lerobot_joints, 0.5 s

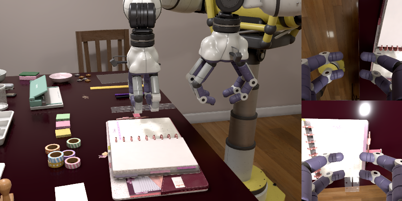R joints 98 -10 -109 43 -69 83 -9, 831 100 823, -2 0 -100, -51 -86 2, 43, tips 29 -35 210, 29 34 210, -29 34 210, -29 -34 210. L joints 110 45 -110 99 -74 82 19, 700 340 890, -3 -4 -100, 86 -51 0, 48, tips 29 36 211, 29 -37 210, -29 -37 210, -29 37 210. Torso joints 545. Camera 1571 991 1267, -62 -71 -34, -76 65 1
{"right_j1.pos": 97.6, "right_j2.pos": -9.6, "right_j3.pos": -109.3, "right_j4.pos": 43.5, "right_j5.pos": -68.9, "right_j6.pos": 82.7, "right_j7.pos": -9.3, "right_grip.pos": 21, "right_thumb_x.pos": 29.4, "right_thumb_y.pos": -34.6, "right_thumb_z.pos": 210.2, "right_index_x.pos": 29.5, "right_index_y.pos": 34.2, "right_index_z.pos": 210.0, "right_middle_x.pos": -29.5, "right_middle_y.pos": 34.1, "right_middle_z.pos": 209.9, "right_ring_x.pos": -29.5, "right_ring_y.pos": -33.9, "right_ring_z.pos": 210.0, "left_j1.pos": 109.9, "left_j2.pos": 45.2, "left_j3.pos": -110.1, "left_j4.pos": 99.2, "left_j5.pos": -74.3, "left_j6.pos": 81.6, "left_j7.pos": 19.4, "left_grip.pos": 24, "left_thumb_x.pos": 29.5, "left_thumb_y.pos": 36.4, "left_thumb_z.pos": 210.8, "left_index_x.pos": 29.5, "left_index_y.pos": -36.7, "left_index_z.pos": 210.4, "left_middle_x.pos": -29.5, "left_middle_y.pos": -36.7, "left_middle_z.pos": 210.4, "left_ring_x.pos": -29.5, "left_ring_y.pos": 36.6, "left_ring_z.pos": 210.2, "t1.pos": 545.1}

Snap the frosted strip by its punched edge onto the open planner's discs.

{"right_j1.pos": 95.6, "right_j2.pos": -11.9, "right_j3.pos": -109.8, "right_j4.pos": 39.2, "right_j5.pos": -70.1, "right_j6.pos": 81.0, "right_j7.pos": -11.0, "right_grip.pos": 14, "right_thumb_x.pos": 29.4, "right_thumb_y.pos": -33.0, "right_thumb_z.pos": 209.8, "right_index_x.pos": 29.5, "right_index_y.pos": 31.2, "right_index_z.pos": 209.1, "right_middle_x.pos": -29.5, "right_middle_y.pos": 30.8, "right_middle_z.pos": 209.1, "right_ring_x.pos": -29.5, "right_ring_y.pos": -30.1, "right_ring_z.pos": 209.0, "left_j1.pos": 109.9, "left_j2.pos": 45.3, "left_j3.pos": -110.1, "left_j4.pos": 99.3, "left_j5.pos": -74.4, "left_j6.pos": 81.5, "left_j7.pos": 19.4, "left_grip.pos": 24, "left_thumb_x.pos": 29.5, "left_thumb_y.pos": 36.5, "left_thumb_z.pos": 210.7, "left_index_x.pos": 29.5, "left_index_y.pos": -36.7, "left_index_z.pos": 210.7, "left_middle_x.pos": -29.5, "left_middle_y.pos": -36.7, "left_middle_z.pos": 210.7, "left_ring_x.pos": -29.5, "left_ring_y.pos": 36.5, "left_ring_z.pos": 210.5, "t1.pos": 545.1}
